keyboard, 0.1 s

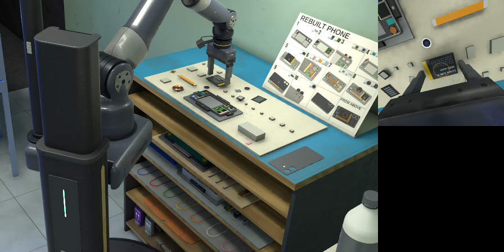R 158 846 1802, 0 100 0, -61 0 80, 86. Base. Camera 879, 3 51 86, 100 -6 0

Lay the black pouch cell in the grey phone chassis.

> f1
